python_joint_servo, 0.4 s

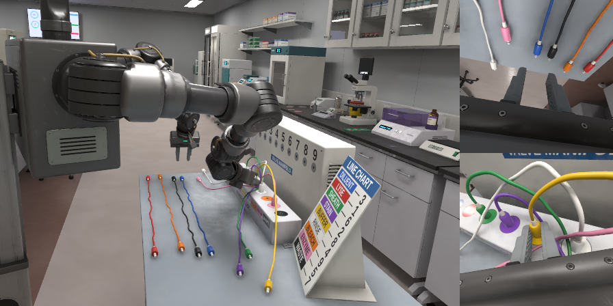R joints 86 3 -129 88 -18 -60 -38, 666 7 93, 86 21 -46, 23 -97 0, 15. L joints 100 25 -127 98 -78 -11 -128, 554 340 111, 15 42 -90, -94 35 0, 32. Torso joints 813. Base. Camera -117 -952 519, 55 79 -25, 83 -56 5
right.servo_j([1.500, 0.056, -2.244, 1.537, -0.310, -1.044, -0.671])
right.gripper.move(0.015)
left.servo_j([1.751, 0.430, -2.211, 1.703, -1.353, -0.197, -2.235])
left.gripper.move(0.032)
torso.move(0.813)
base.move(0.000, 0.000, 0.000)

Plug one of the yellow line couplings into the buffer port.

right.servo_j([1.498, 0.055, -2.237, 1.537, -0.321, -1.044, -0.669])
right.gripper.move(0.032)
left.servo_j([1.749, 0.431, -2.211, 1.703, -1.352, -0.198, -2.234])
